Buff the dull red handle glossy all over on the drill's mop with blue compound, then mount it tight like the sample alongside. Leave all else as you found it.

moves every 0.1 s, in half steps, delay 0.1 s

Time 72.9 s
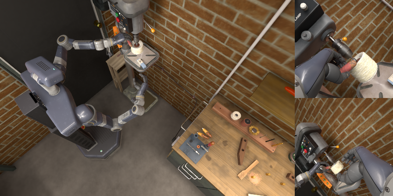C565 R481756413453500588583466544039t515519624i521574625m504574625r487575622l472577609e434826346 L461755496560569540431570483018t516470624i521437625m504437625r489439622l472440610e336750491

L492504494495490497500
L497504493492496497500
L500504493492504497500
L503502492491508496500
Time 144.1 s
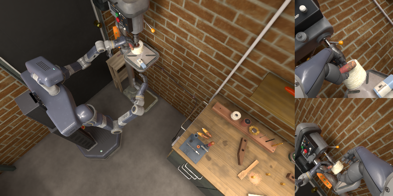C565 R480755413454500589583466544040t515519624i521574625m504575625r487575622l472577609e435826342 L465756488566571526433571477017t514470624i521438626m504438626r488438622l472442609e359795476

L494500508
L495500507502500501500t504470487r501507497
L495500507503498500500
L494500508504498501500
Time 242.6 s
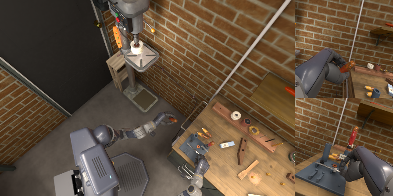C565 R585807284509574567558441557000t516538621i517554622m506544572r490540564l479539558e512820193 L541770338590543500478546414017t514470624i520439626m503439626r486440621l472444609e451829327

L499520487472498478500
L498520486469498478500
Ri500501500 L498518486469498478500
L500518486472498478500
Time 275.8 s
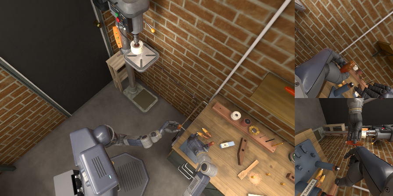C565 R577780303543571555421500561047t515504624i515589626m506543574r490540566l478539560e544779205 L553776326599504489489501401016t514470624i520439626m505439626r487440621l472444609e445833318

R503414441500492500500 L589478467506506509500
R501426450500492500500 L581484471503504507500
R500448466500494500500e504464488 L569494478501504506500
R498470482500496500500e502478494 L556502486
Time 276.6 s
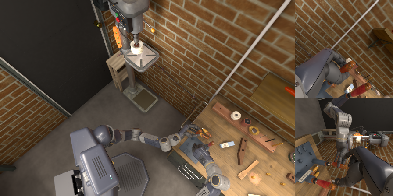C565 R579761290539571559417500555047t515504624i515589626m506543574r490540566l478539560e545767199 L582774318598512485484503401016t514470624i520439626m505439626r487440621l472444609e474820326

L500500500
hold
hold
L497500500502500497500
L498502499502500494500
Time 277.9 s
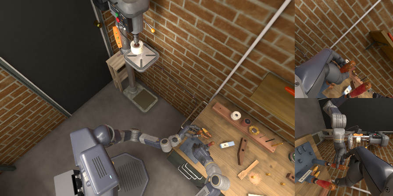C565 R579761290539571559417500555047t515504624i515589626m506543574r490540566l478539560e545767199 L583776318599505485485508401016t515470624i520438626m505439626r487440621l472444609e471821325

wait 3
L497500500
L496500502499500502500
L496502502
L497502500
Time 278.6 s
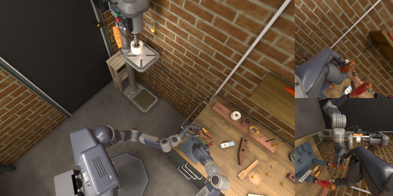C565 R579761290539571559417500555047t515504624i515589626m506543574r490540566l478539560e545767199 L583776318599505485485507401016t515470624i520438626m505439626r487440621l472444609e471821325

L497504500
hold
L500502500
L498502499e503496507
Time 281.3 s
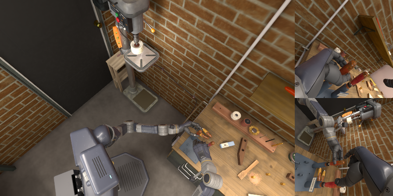C565 R577759292537583542452479585047t515504624i515589626m506543574r490540566l478539560e545767196 L583778319583506445445507417035t515479624i520429626m505429626r486430621l472432610e462820341

R493494507499530522500 L481498509m499496500l500492499
R493492507501530520500 L471498516
R493492507502530521500 L462498515500494500500i501500500l501498500
R494494505501530523500 L460498508499486502500
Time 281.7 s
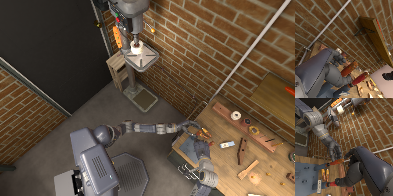C565 R575758294532589534476473593047t515504624i515589626m506543574r490540566l478539560e545765195 L579778321584506446445507417046t515484624i520423625m504423625r487423621l472421609e459820342

R495494507499530522500 L463496496498476503500
R494494505501530520500e502476501 L467496484498468503500
R494494505501530520500e500480497 L471496479498464503500
R495494504501530520500e500480500 L471496479498464503500
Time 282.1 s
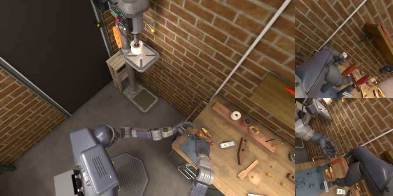C565 R574757295524593527502471596047t515504624i515589626m506543574r490540566l478539560e545761195 L572778320592507463462505408046t515484624i521423625m504423625r487423621l473420609e456826332

R495492507501530523500 L471494479498462503500
R496494509501530523500 L473494479498462503500
R500498514501526520500 L474492477498464503500e547486482
R508504523500522514500 L474494477498464503500e551480482
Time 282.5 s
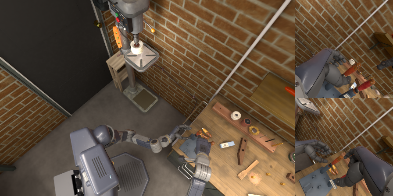C565 R573756296514596524528473592047t515504624i515589626m506543574r490540566l478539560e545757196 L566777317599509489489503401046t515484624i521423625m504423625r487423621l473420609e462826325

R525514542500516510500 L474494477498462503500
R540524558501510506500 L474494477498462503500
R542536562 L476496478498464503500
R537542555 L478496479498466503500
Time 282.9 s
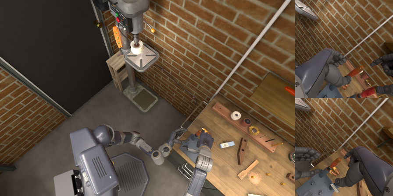C565 R580760306509597522539476589047t515504624i515589626m506543574r490540566l478539560e546755205 L561776313598512517517501401046t515484624i521423625m504423625r487423621l473420609e473822320

R524546536e501516530 L482494485498474503500e529484462
R508544516 L486496488499482502500e515492464
R500530503 L490498493500490500500e504498476
R496516499 L495498497500496500500e499502487
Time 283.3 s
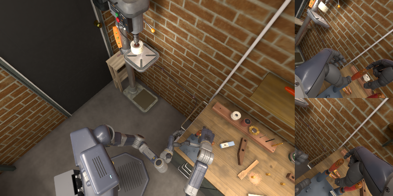C565 R584770313509597522539476589047t515504624i515589626m506543574r490540566l478539560e546758211 L557775311593514534534500406046t515484624i521423625m504423625r487423621l473420609e479818312

R496506499 Le499502494
hold
hold
hold
R492500490 L497498500
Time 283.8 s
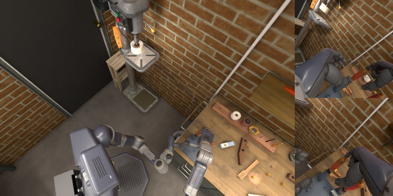C565 R584772313510597523539475589047t515504624i515589626m506543574r490540566l478539560e546760211 L557775311593514534535500406046t515484624i521423625m504423625r487423621l473420609e479819310

R491504479
R490504469
R487500466
R480498473
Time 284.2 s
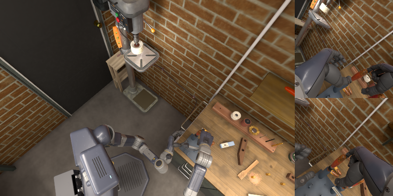C565 R583772309510597523539475589047t515504624i515589626m506543574r490540566l478539560e546762207 L557775311593514534535500406046t515484624i521423625m504423625r487423621l473420609e479819310

R470498484
R464498499
R467498516i501499500
R478500531e502490521
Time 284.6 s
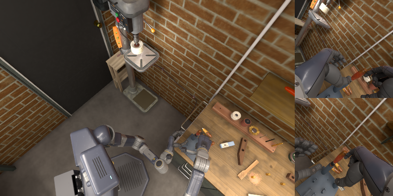C565 R579772304510597523540475588046t515504624i514588625m506543574r490540566l478539560e546763202 L557775310593514534535500406046t515484624i521423625m504423625r487423621l473420609e479819310

R494500537i501502500
R513500531
R528502520i500507499
R533500499i499506499
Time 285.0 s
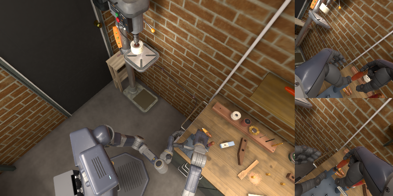C565 R577772311510597523539475589045t515504624i516586626m506543574r490540566l478539560e546761207 L557775311593514534535500406046t515484624i521423625m504423625r487423621l473420609e479819310

R528500481
R511498471
R495498469500500500500i499499500
R480498476i500498501
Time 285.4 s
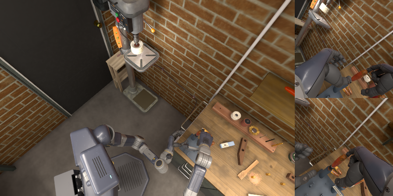C565 R583772308509597523539475589048t515504624i515592625m506543574r490540566l478539560e546762206 L557775311593514534535500406046t515484624i521423625m504423625r487423621l473420609e479819310

R469498488i500496501
R465498505i501495501e501492496
R468498521i502496501
R479500534i504498501
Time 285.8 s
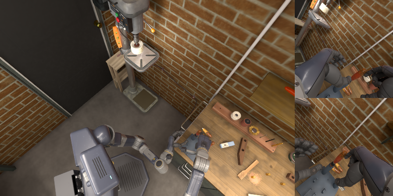C565 R579772305510597523540475588047t515504624i512590625m506543574r490540566l478539560e546762202 L557775310593514534535500406046t515484624i521423625m504423625r487423621l473420609e479819310

R497502539
R516502529i502506499
R530500513i500507499
R532498493i499506499
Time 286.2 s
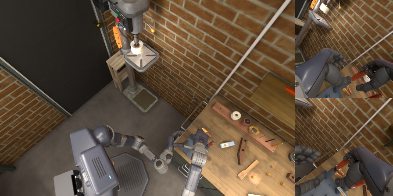C565 R577772311509597522539476589045t515504624i517585626m506543574r490540566l478539560e546761207 L557775311593514534535500406046t515484624i521423625m504423625r487423621l473420609e480819310

R526498477i498504499
R507498469
R490498469i499499500
R475498480i499497501
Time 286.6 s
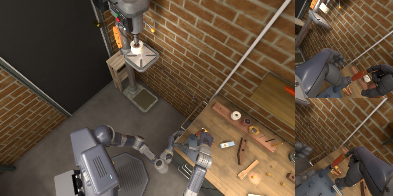C565 R583772308509597522539476589048t515504624i515593625m506543574r490540566l478539560e546762206 L557775311593514534535500406046t515484624i521423625m504423625r487423621l473420609e480819310

R466498493i500496501
R467498509i501497501e500496497
R470500525i502498500e501492513
R485502536i503500500
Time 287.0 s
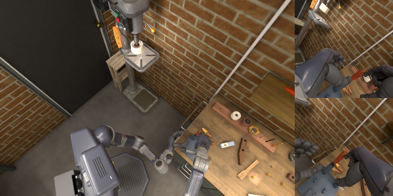C565 R578772305510597523540475588046t515504624i513588625m506543574r490540566l478539560e546762202 L557775310593514534535500406046t515484624i521423625m504423625r487423621l473420609e479819310

R504502537i502502500
R522502525i501506500
R533500509
R530498489i499504500
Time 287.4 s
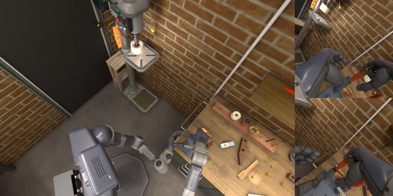C565 R578772311509597522539476589046t515504624i517587626m506543574r490540566l478539560e546761207 L557775311593514535535500406046t515484624i521423625m504423625r487423621l473420609e479818310

R520498475
R502498470i499500500
R485498470i499498500
R472498480i499497500
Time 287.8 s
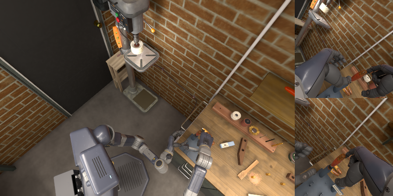C565 R583772307509597523539476589048t515504624i515593625m506543574r490540566l478539560e546762206 L557775311593514534535500406046t515484624i521423625m504423625r487423621l473420609e479818310

R465498497i500496500e499498487
R468498514i501497500e500494503
R472498529i503498500e502494518
R489500536i503501500e503494531
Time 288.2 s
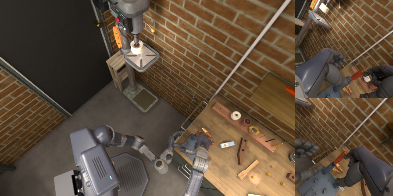C565 R578772305510597523540475588046t515504624i513587625m506543574r490540566l478539560e546762202 L557775310593514534535500406046t515484624i521423625m504423625r487423621l473420609e479818310

R510500534e503490534
R525500520i500505500e502492526
R532500503i499505500
R529498484i499504500
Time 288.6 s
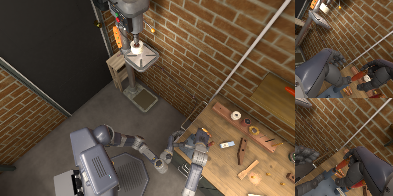C565 R578772312509597522539476589046t515504624i517587625m506543574r490540566l478539560e546761208 L557776311593514534535500406046t515484624i521423625m504423625r487423621l473420609e479819310

R515498472i499501500
R497498469i499499500
R482498473
R472498485i500497500
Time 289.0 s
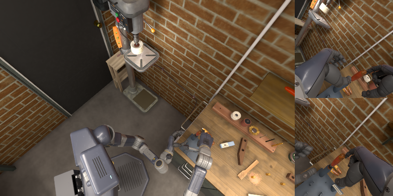C565 R582772307509597523539476589048t515504624i515592625m506543574r490540566l478539560e546762205 L557775311593514534535500406046t515484624i521423625m504423625r487423621l473420609e479819310

R466498500
R470498518
R477500533
R495500535i501502500
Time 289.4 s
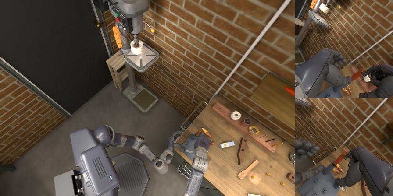C565 R577772305509597523539475589046t515504624i514587625m506543574r490540566l478539560e546762202 L557775310593514534535500406046t515484624i521423625m504423625r487423621l473420609e479819310

R513500531i501506500
R528500515i500507500
R533500499i500506500
R525498481e501496496
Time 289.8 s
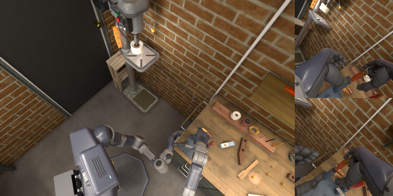C565 R579772312509597522539476589047t515504624i516589626m506543574r490540566l478539560e546762208 L557775311593514534535500406046t515484624i521423625m504423625r487423621l473420609e479819310

R511498471i499500500e499500480
R493498468i499498500e500500473
R478498475i499497500e498504474
R470498491i500497500
